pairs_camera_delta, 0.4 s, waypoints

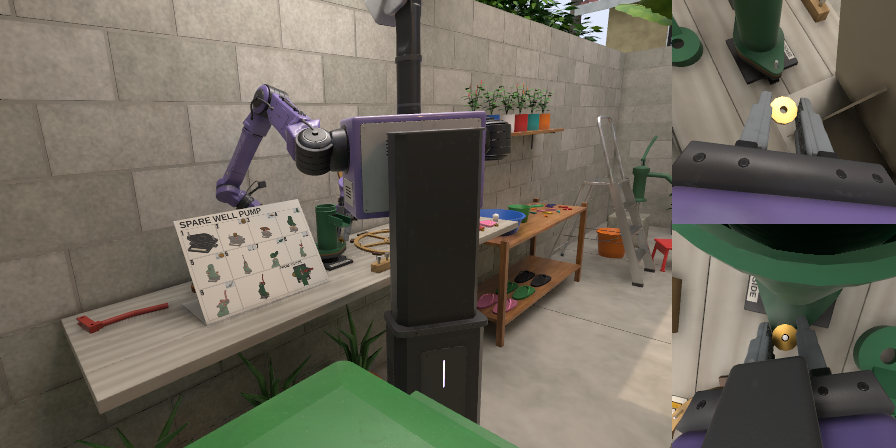R 22 52 1497, -14 97 -17, -90 -5 44, 29. L -207 11 1357, 77 60 23, 11 22 -97, 29. Base. Camera 1282, -5 -97 -23

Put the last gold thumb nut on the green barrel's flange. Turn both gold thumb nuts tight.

R: position x=+0 y=+0 z=+0 rotation rx=+0.1 ry=+0.0 rz=+0.1 grip=-11 | L: position x=+103 y=+36 z=+36 rotation rx=+0.5 ry=+4.6 rz=+0.7 grip=-17 | base forward=+0 left=+0 turn_left=+0.0
